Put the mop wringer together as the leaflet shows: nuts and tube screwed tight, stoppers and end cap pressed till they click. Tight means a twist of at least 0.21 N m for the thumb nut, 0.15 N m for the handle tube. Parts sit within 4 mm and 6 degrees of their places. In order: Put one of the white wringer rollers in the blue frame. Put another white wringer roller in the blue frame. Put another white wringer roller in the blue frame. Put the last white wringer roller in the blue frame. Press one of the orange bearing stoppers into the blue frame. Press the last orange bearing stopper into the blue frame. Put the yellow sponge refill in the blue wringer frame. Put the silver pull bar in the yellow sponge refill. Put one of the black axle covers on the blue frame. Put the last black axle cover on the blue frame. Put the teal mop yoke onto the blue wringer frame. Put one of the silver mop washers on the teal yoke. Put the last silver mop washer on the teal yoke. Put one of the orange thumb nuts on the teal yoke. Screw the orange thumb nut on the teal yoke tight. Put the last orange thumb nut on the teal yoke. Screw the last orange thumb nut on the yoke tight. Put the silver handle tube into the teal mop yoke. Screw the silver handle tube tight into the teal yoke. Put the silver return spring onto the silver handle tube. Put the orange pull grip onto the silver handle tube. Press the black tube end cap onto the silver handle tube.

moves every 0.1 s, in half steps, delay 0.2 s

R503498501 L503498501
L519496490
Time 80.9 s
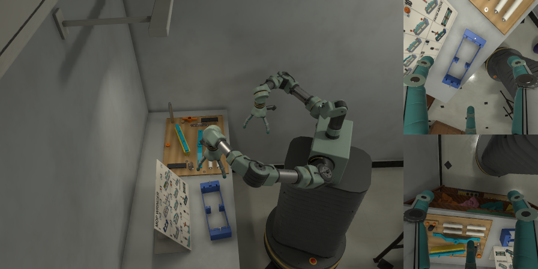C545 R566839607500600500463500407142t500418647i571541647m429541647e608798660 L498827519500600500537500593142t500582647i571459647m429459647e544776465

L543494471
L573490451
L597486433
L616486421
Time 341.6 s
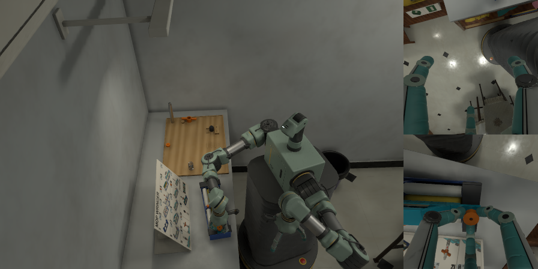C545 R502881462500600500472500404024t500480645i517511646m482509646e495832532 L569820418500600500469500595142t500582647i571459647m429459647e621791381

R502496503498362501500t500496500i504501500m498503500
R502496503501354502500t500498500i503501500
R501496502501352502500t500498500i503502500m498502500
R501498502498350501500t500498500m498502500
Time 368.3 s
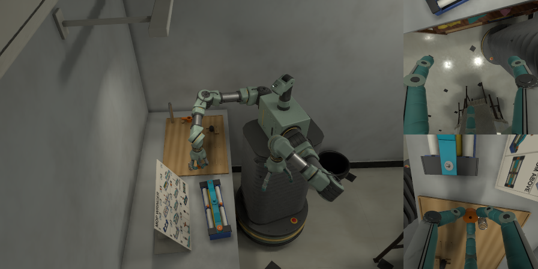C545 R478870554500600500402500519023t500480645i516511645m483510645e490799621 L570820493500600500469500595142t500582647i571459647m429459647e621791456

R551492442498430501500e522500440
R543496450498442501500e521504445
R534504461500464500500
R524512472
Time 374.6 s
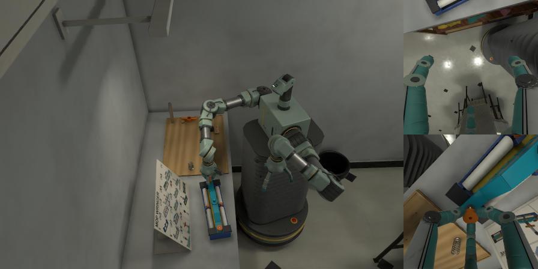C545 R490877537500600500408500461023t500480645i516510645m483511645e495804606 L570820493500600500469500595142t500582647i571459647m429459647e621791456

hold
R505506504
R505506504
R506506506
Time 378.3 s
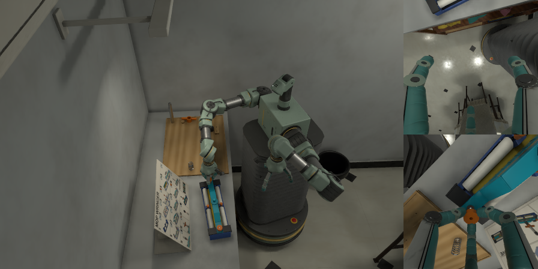C545 R490877537499600500408500461023t500482645i516512645m483512645e494804607 L570820493500600500469500595142t500582647i571459647m429459647e621791456

hold
R500506507
hold
R499506506t499507497m516490491
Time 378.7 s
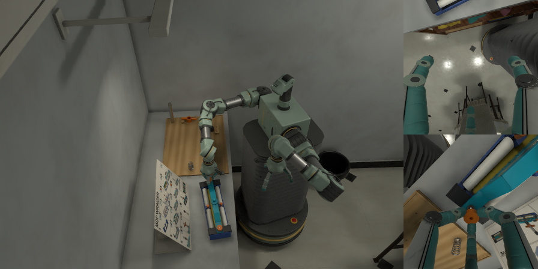C545 R490877538499600500408499461023t500482645i516512645m483512645e494804607 L570820493500600500469500595142t500582647i571459647m429459647e621791456

R497506507
R498506504
R498506504
R499506503
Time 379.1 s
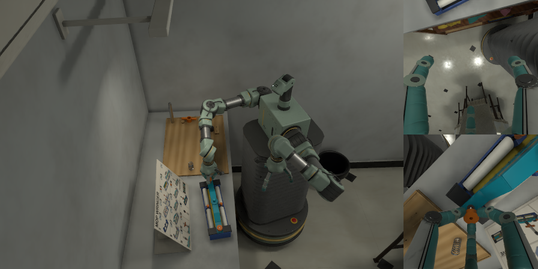C545 R490877538500600500408500461023t500481645i516512645m483512645e494804607 L570820493500600500469500595142t500582647i571459647m429459647e621790456

R502506503
hold
hold
R502496503
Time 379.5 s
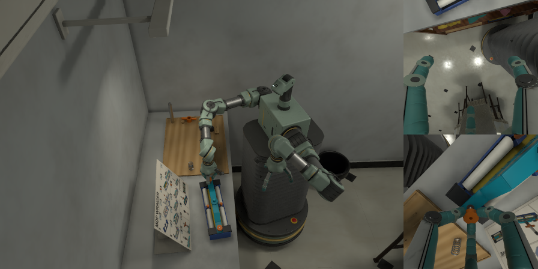C545 R490877537500600500408500461023t500481645i516511645m483511645e494804607 L570820493500600500469500595142t500582647i571459647m429459647e621790456

R502488503
R502480503
R502472503
R504468502
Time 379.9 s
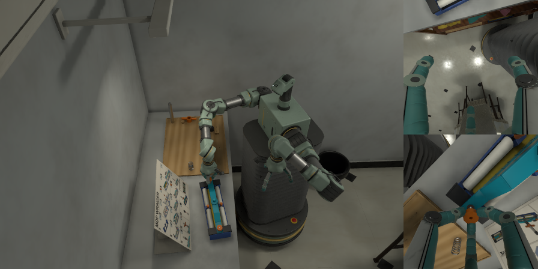C545 R490876538500600500408500461024t500481645i517511645m483511645e494803607 L570820493500600500469500595142t500582647i571459647m429459647e621791456

R502470503
R502478503
hold
hold
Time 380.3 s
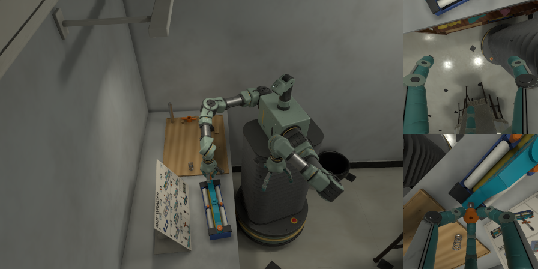C545 R490872538500600500408500461024t500481645i516511645m483511645e495800607 L570820493500600500469500595142t500582647i571459647m429459647e621791456

hold
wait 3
R503510501
R504524499t499508497i486495494
R504528499
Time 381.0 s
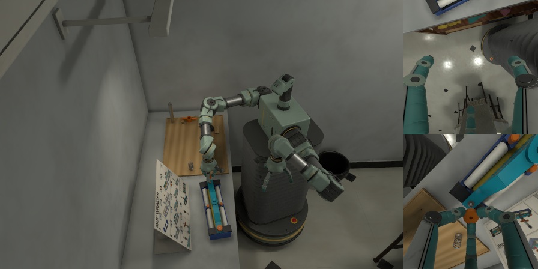C545 R490871538500600500408500461024t500481645i516511645m483511645e495800607 L570820493500600500469500595142t500582647i571459647m429459647e621791456

R504524502
R502516503
R502512503
R502510503
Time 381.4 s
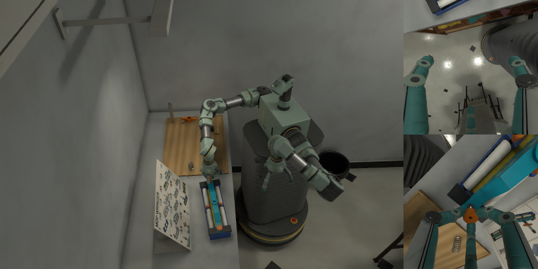C545 R491876537500600500408500461024t500480646i516511645m483511645e495803606 L570820493500600500469500595142t500582647i571459647m429459647e621791456

R502508503
hold
Rt499508497m517492492
hold
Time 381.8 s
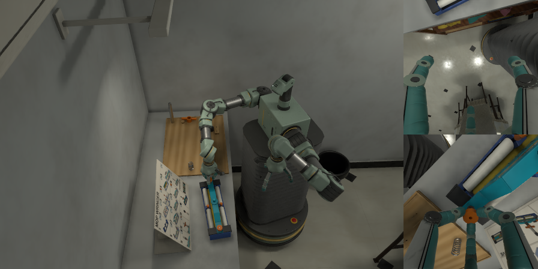C545 R491877537500600500408500461023t500480646i516511645m483511645e495804606 L570820493500600500469500595142t500582647i571459647m429459647e621791456

Rt499508497
R502496503501500502500t499508496
hold
hold
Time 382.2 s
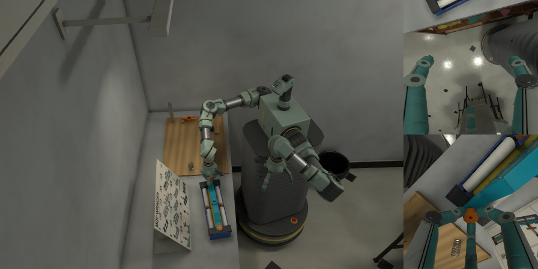C545 R491878537500600500408500461024t500480646i516511645m484511645e494804606 L570820493500600500469500595142t500582647i571459647m429459647e621791456

R499502503
R499506503
R502508503
R502506503500508500500
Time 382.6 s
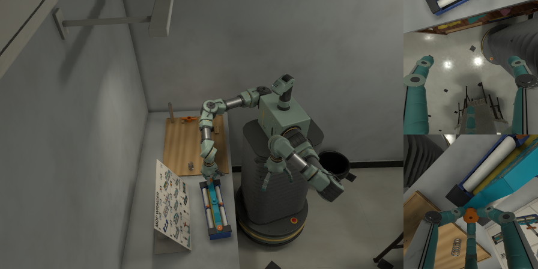C545 R491878537499600501408500461024t500480645i517511645m484511645e495804606 L570820493500600500469500595142t500582647i571459647m429459647e621790456

R501504504500548500500
R501502504500594500500
R501502504500626500500e498526497
R501502504498640501500
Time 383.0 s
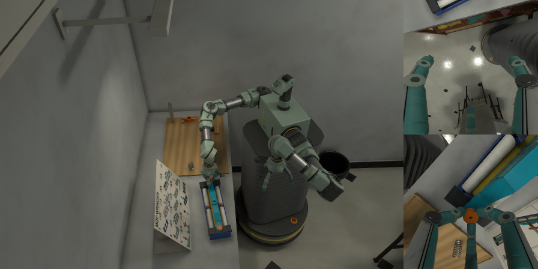C545 R491879537499600501405500468023t500480645i517511645m484511645e495805606 L570820493500600500469500595142t500582647i571459647m429459647e621790456

R501502504498646501500
R502502503498646501500
R502502503500648500500
R502502503500646500500
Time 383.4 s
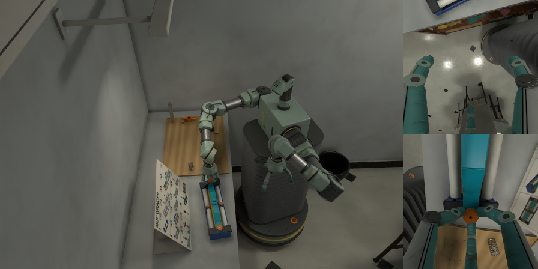C545 R491879537499600501409499542023t500480645i517510645m484511645e494808606 L570820493500600500469500595142t500582647i571459647m429459647e621790456

R502502503500648500500t499508497i485496493m514491493
R502502503498646501500e498534497
R502502503499648503500
R502502503499646503500
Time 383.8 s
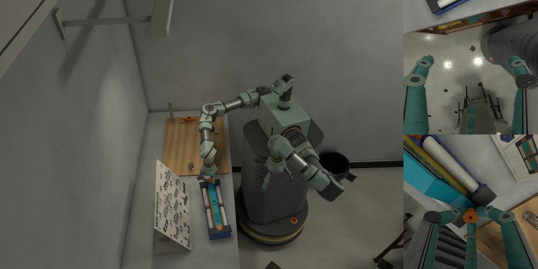C545 R491879537500600501471499596023t500480645i517510645m484511645e494811607 L570820493500600500469500595142t500582647i571459647m429459647e621791456

R502502503500646500500
R502502503498646501500
R502502503498648501500
R502502503498648501500
